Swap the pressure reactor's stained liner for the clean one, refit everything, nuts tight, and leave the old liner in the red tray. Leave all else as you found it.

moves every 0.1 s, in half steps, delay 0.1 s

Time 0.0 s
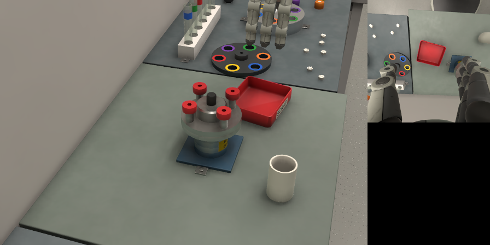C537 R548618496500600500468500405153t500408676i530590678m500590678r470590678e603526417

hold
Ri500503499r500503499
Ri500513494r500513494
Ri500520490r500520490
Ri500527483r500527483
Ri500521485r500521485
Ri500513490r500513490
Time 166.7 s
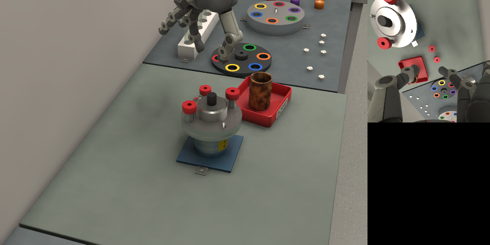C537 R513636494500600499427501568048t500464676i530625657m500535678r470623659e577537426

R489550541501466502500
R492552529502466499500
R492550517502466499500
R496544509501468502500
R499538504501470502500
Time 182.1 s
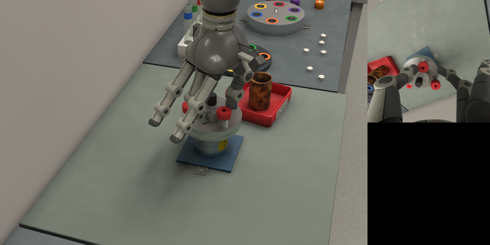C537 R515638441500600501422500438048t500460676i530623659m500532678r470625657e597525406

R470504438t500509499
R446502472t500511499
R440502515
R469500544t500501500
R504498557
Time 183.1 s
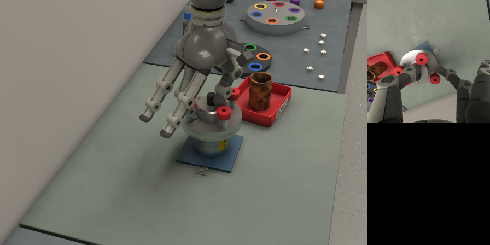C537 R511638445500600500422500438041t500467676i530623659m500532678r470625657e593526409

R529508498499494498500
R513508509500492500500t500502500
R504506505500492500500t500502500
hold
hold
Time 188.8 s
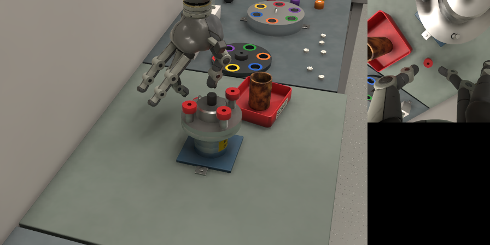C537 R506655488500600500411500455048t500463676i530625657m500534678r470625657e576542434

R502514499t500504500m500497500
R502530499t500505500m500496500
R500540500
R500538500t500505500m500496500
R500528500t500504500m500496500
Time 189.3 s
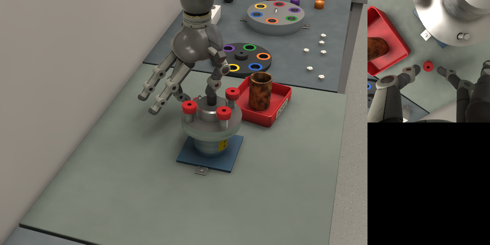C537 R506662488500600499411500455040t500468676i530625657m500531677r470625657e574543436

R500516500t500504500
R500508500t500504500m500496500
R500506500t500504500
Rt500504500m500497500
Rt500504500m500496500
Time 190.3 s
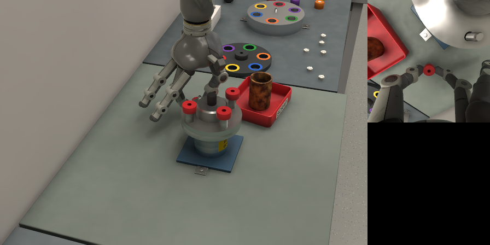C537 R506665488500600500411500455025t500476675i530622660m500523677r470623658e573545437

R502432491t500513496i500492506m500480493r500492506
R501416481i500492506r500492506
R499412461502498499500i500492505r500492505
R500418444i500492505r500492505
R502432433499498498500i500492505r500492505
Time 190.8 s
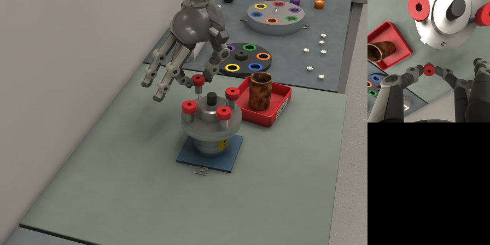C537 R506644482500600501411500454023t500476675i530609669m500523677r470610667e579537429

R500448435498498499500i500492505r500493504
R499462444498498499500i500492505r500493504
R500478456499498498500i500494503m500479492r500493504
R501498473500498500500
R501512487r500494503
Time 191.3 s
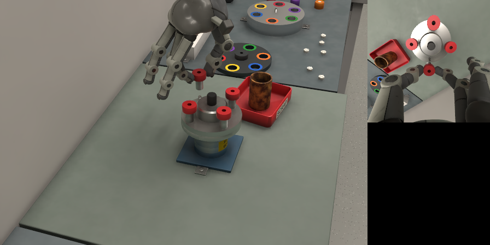C537 R507633467500600501412500453023t500476675i530598675m500523677r470599674e586531419

R499512496i500498501
hold
hold
hold
R502500501
hold
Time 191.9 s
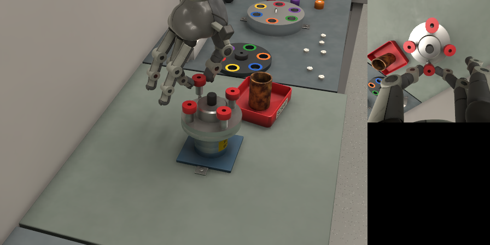C537 R506635466500600500412500452023t500476675i530596676m500523677r470595676e586531419

R500500500
R500504500
R502508501
R504508501
R502508501
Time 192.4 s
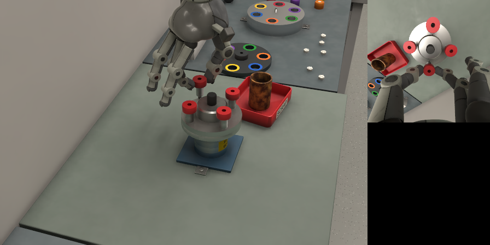C537 R507636466500600500412500452023t500476675i530596676m500523677r470595676e586531419

R500508500
R500510500
R500510500
R500508500500504500500
R500504500500526500500
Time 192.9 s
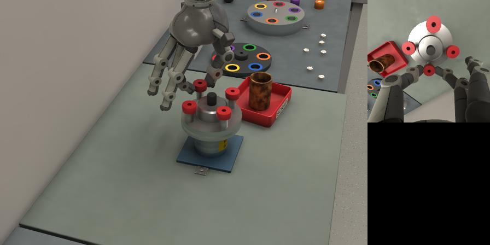C537 R507639466500600500412500453023t500476675i530596676m500523677r470595676e585531419

R502502499500546500500
R501500498500536500500
hold
hold
R499498498t500510497m500484495
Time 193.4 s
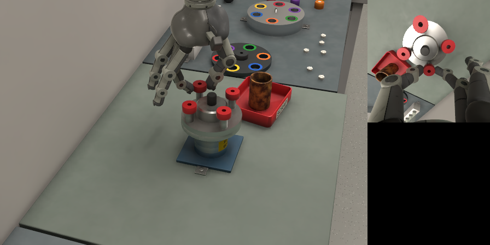C537 R507639466500600500403500475023t500476675i530596676m500523677r470595676e585531418

R498498499t500503499m500495499
R498496499t500499500m500501500
Rt500498500m500502500
R495494497t500498500m500503500
R490492495t500497500m500504500
R479494477t500493499i500514492m500505500r500514493
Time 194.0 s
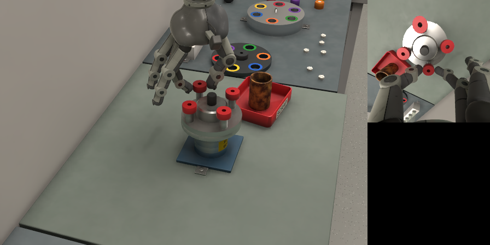C537 R506638466500600500403500475029t500473676i530596676m500525677r470595676e585531418

R468496459t500494499i500517490m500505500r500517491
R456498454t500498499i500516490r500517490
R450500464i500516489r500516489
R458500506t500507498i500513490r500513490
R475502543t500507499r500509493
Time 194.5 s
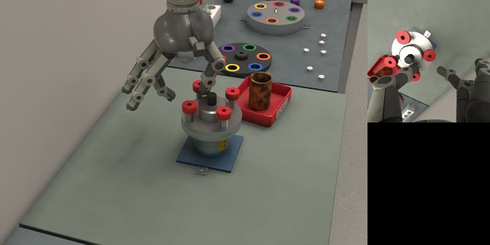C537 R498637457500600500403500476048t500460676i530615665m500531678r470615665e581533417

R495502555i500503497
R512500555i500505496r500504496
R533502549t500495502r500503497
R547504541t500491503i500503497
R547502503t500485504r500504496
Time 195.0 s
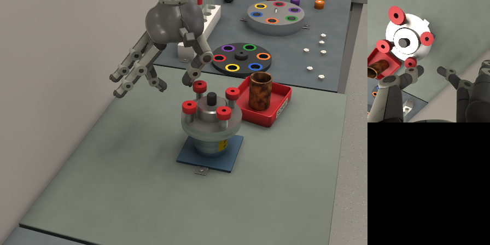C537 R496637468500600500403500475031t500478672i530624658m500531678r470622659e578535422

R530502460t500486504r500504496
R507500446t500490502
R487502449t500497501
R468504453t500503500
R457504460t500508499
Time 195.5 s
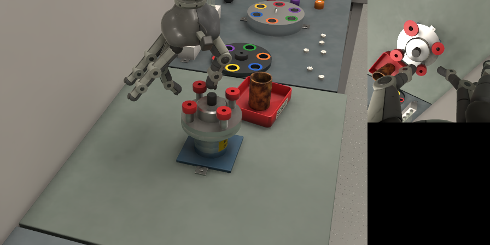C537 R501637461500600501403500475054t500454678i530624657m500531678r470622659e582532417

R462504498t500512498
R479504543t500512498
R498502557t500508498
R512502557t500501500
R531502551t500495501
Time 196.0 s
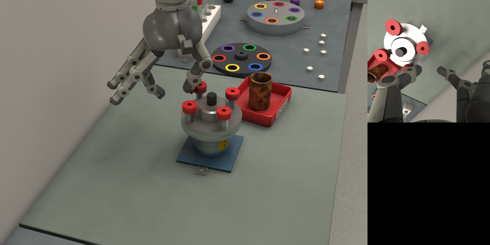C537 R494638464500600500403500476034t500474674i530625657m500531678r470622659e577535421

R546504543t500491503
R543502506t500485504
R525502457t500486504
R505500444t500490502
R491500446
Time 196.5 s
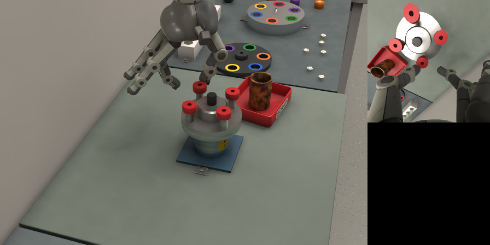C537 R502638468500600501403500475045t500463677i530625657m500531678r470622659e582533420

R471502450t500504499
R459502458t500509499
R462504498t500513498
R479506543t500512498
R498504557
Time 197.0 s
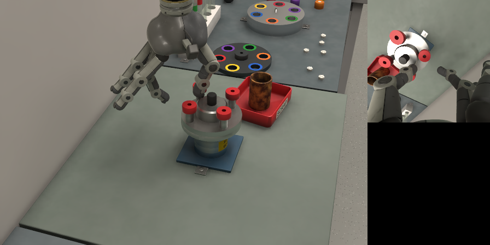C537 R495638457500600500403500475047t500461677i530625657m500531678r470622659e579534418

R512502555
R531502551t500494502
R546504543t500490503
R545502504t500485504
R525502457t500486503
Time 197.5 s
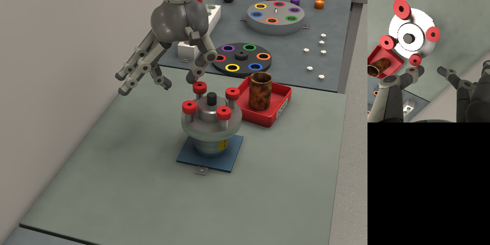C537 R499638471500600500403500475033t500475674i530625657m500531678r470622659e579535422

R505498444t500493501
R489500449
R472502452t500506500
R459502458t500510499
R460504497t500513499
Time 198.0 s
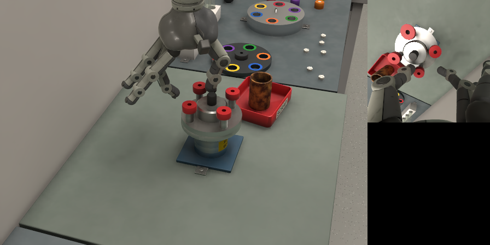C537 R500638459500600500403500476054t500454677i530625657m500531678r470622659e582532417

R476506540t500512498
R493502541t500505499
hold
hold
R505502505t500494501
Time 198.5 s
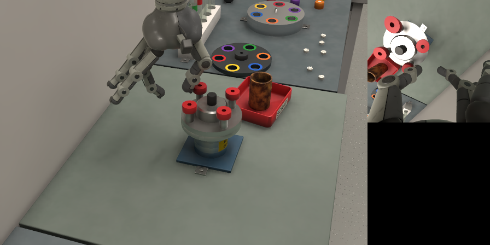C537 R494638462500600500403500475036t500472675i530625657m500531678r470622659e577535420

R506502507t500493502
R510502520t500492502
R516502535t500490502
R532502547t500488503
R548504543t500485503
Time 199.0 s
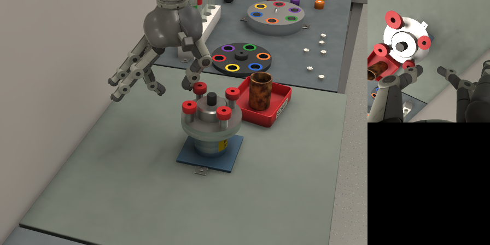C537 R495638466499600500403499475033t500476673i530625657m500531678r470622659e577536422

R547502503t500482504
R525500457t500486502
R505498446t500501500
R496498451499500498500
R474500453t500511498
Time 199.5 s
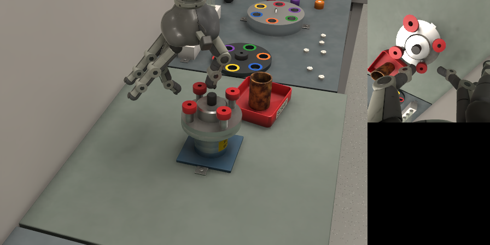C537 R502638464500600501403500475052t500456677i530625657m500531678r470622659e582532419

R453500459t500512498
R443502498t500513498
R451506539t500506499
R489504555t500501500
R529500552t500498500
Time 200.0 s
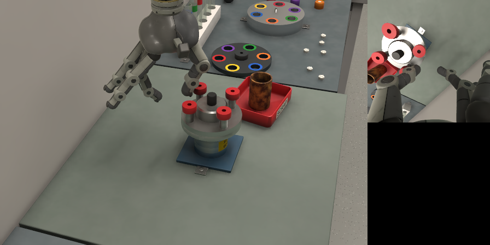C537 R491639460501600500403501475040t500468675i530625657m500531678r470622659e575536420

R551496548
R553500541t500494501
R549500503t500488503
R529500456
R506496442t500497501
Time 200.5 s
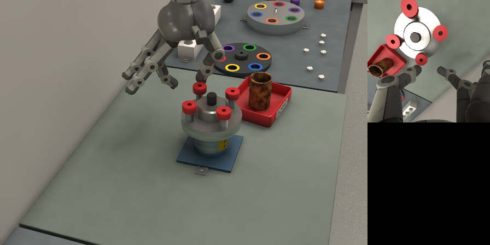C537 R502639470500600500403500475040t500468675i530625657m500531678r470622659e580534422

R488498445
R467502449t500506499
R450502456t500508499
R440504494t500511499
R450506537t500506499
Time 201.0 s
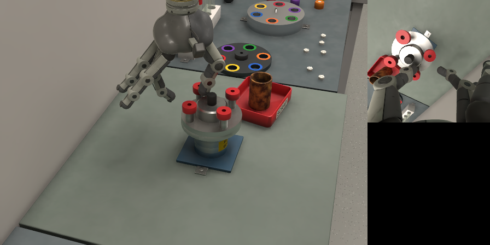C537 R497638457500600500403501475046t500462676i530625657m500531678r470622659e580533417

R489504555t500501500
R528500552
R549496546
R555500538t500495501
R549500503t500488503
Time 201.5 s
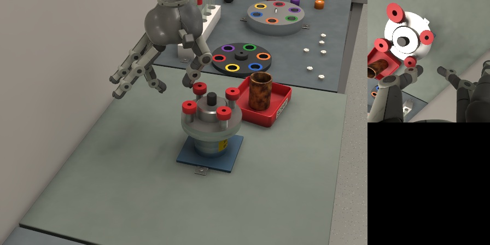C537 R496639468500600500403500475033t500476674i530625657m500531678r470622659e577536422

R529500456t500490502
R504498443t500497500
R488498445
R469500449t500506499
R450502456t500508499
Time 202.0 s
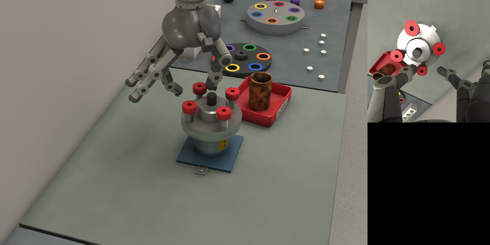C537 R502638462500600500403500475050t500459677i530625657m500531678r470622659e583532418

R440504494t500510499
R450504537
R489502555t500502500
R528500552
R549498546t500499500
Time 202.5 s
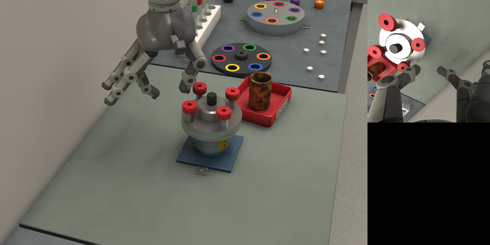C537 R492639464501600500403501475041t500467676i530625657m500531678r470622659e575537421

R555500538t500494501
R548500501t500488502
R532500460500498500500t500490502
R523504464500488500500t500497501
R524510489500476500500t500501500
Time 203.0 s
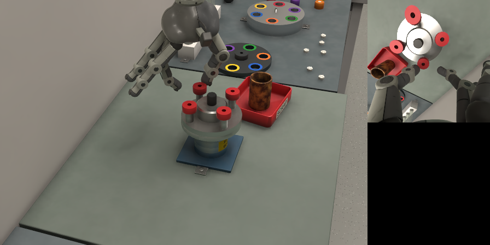C537 R504639466500600500404500473046t500463676i530625657m500531678r470622659e583532419

R518506503500456500500t500503500
R506500500499440498500
R500500500499458498500
hold
hold
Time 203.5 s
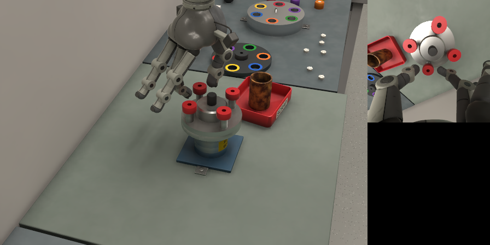C537 R506640466500600500420500440043t500465676i530625657m500531678r470622659e585532421

hold
Rt500505499m500497500r500503497
R500502500t500506499m500496500
Rt500506500
Rt500505500m500496500r500503497
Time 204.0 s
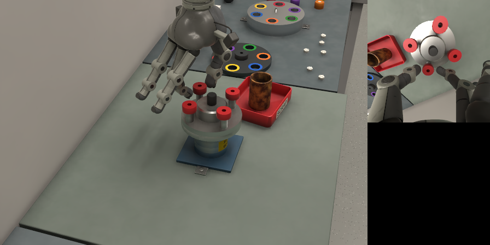C537 R506640466500600500420500440036t500469676i530625657m500529678r470621660e585532421

Rt500505500m500496500
Rt500501500m500496500
Rt500499500m500496501
Rt500499500m500496501
Rm500495500
R500500500500504500500t500506498i500499501m500493497
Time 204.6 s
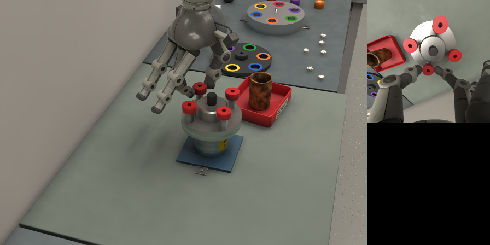C537 R506640466500600500420500440028t500471676i530625657m500523679r470621661e585532421

R500500500500528500500t500516495i500494505m500480491r500501499
R500500500500552500500t500524491i500493506m500467484r500497502
R500498500500562500500t500526490i500492506m500464482r500494505
R502498499500562500500i500492506m500464482r500494505
R500498500502550499500i500492506r500496503
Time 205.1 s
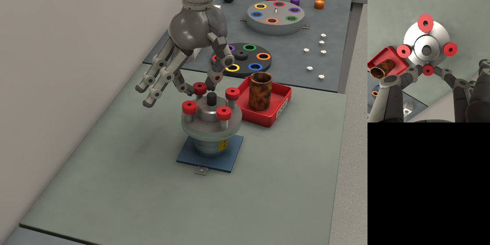C537 R506640466500600500405500470023t500474675i530618663m500520677r470614666e584532419

R500498500502536499500i500492505r500496503
R500498500500520500500i500492505
Ri500492505r500497502
Ri500492505
Ri500492504
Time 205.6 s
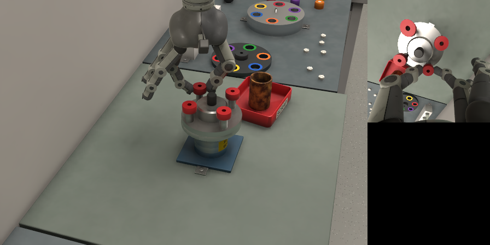C537 R506640466500600500400500497022t500475675i530606671m500520677r470609670e583532418

hold
Ri500495502
hold
R500496500
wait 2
Rt500513496m500481493
R500494500t500501500m500499500
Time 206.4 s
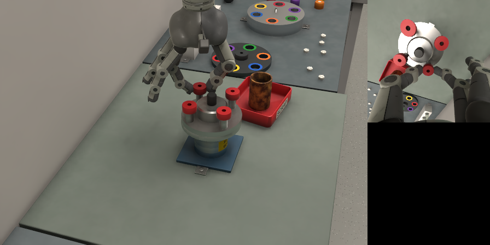C537 R506640466500600500400500497023t500475675i530596676m500520677r470608670e583532418

Rt500499500m500501500
Rt500498499m500502499
Rt500497499m500503499
Rt500495500i500508496m500506500r500505497
Rt500495500i500518490r500509493
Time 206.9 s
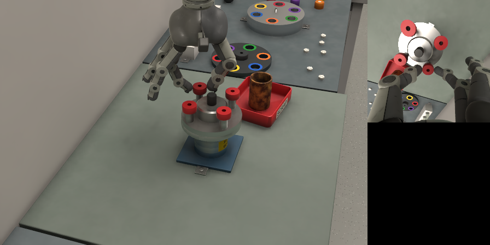C537 R506639466500600500400500498030t500471675i530596675m500524677r470608670e583532418

Rt500498500i500520488r500511491
R500502500i500518488r500510492
R500504500i500512491m500501500r500508494
Ri500507494r500505496
Ri500503497r500505496
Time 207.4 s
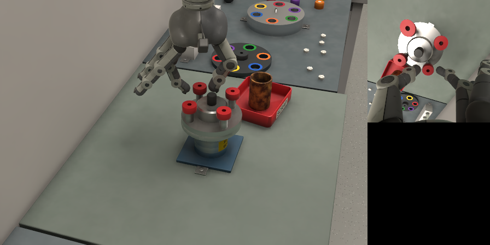C537 R506640466501600500400501498038t500468676i530622659m500529678r470618663e583532418

Ri500502498r500506495
Ri500504496
R500488500t500491500m500510500r500503497
R502466499t500484500m500517500
R507442496r500502498
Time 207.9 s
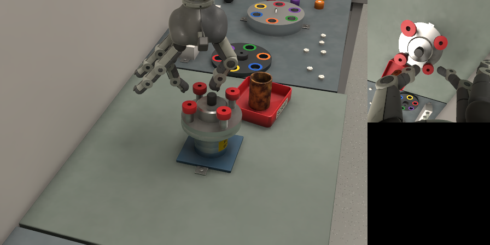C537 R506638466501600500400501498047t500464676i530622660m500534678r470622659e584532418

R518426489m500508500r500504496
R528422482r500504496
R539430476
R541444476r500504496
R538460479r500503497
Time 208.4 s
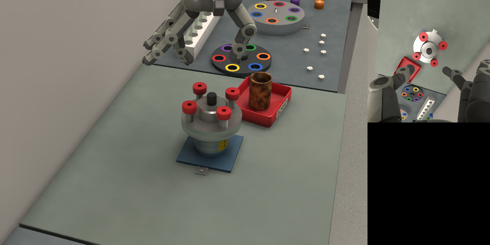C537 R514619461500600500400500498069t500452675i530622660m500545678r470622660e594526411

R529478483
R518494489
R509504495
Rr500503497
R500502500
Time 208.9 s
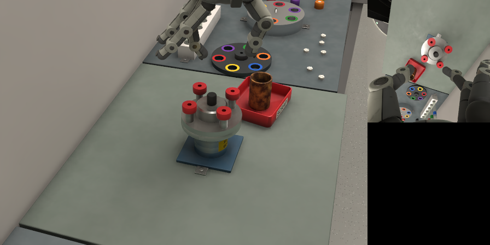C537 R519615458500600500400500498070t500452675i530622660m500545678r470621660e601524406

hold
Rr500503497
hold
Rr500503497
Rr500503497
Rr500503497
Rr500507494
hold
Rr500507493
Rr500503497
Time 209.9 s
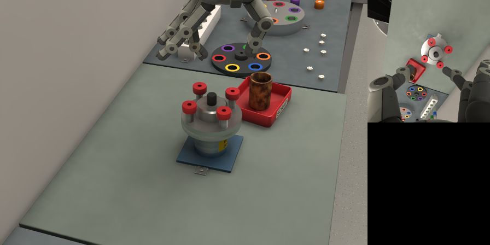C537 R519615458501600500400501498070t500452675i530622660m500545678r470622659e600524407

Rr500502498
Rr500503498
Rr500504496
Rr500502498
hold
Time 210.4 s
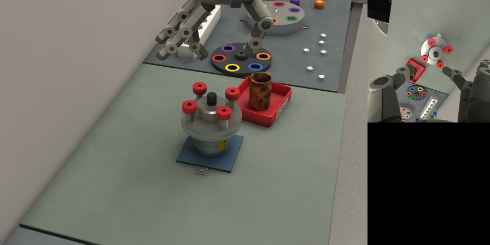C537 R519615458501600500400501498070t500452675i530622660m500545678r470624658e600524407

hold
hold
hold
hold
hold
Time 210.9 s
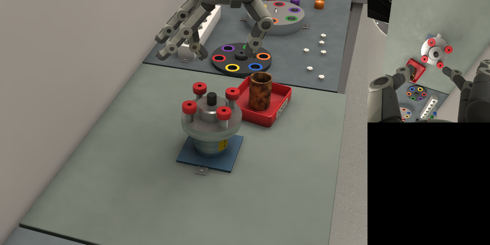C537 R519615458501600500400501498070t500452675i530622660m500545678r470625657e600524407

done
